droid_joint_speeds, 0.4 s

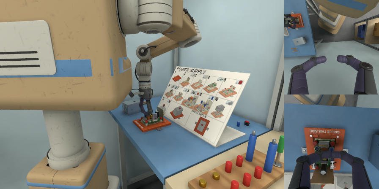R joints 86 32 -111 115 -70 -14 139, 305 -227 42, 1 0 -100, 84 54 1, 0, tips 0 -6 126, 0 5 126. L joints 148 17 -95 109 -83 56 123, 264 140 427, 0 0 -100, -51 86 0, 25, tips 0 21 130, 0 -20 130. Torso joints 589. Base. Camera -399 -294 350, 96 11 -27, 11 -99 -3

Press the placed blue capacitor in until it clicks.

[0.07, 0.02, 0.04, 0.08, -0.06, 0.03, 0.06, 1.00, 0.000, 0.000, 0.000, 0.000, 0.000, 0.000, 0.00, 0.00, 0.01, 0.01, 0.00, 0.00, 0.01, 0.81, 0.000, 0.000, 0.000, 0.000, 0.000, 0.000, 0.000, 0.000, 0.000, 0.000]
